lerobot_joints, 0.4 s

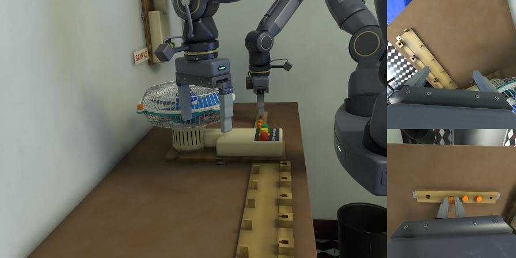R joints 29 31 30 120 -53 46 33, 386 -237 44, 0 0 -100, -11 99 0, 14. L joints 20 21 21 94 -30 68 -117, 462 289 181, 0 0 -100, 78 -63 0, 110. Torso joints 468. Base. Camera 311 1009 407, 23 -92 -31, -97 -21 -8
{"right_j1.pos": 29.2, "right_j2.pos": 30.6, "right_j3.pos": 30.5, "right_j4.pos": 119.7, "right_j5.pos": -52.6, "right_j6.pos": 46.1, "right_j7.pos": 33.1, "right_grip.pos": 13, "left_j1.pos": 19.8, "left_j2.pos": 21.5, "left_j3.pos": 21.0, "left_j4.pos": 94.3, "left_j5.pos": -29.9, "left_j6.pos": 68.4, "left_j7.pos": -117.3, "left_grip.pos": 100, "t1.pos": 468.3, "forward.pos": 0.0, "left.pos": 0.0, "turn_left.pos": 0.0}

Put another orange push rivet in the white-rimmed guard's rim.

{"right_j1.pos": 26.2, "right_j2.pos": 26.4, "right_j3.pos": 37.4, "right_j4.pos": 114.5, "right_j5.pos": -44.1, "right_j6.pos": 56.5, "right_j7.pos": 21.7, "right_grip.pos": 9, "left_j1.pos": 19.8, "left_j2.pos": 21.5, "left_j3.pos": 21.0, "left_j4.pos": 94.3, "left_j5.pos": -29.9, "left_j6.pos": 68.4, "left_j7.pos": -117.3, "left_grip.pos": 100, "t1.pos": 468.3, "forward.pos": 0.0, "left.pos": 0.2, "turn_left.pos": 0.0}
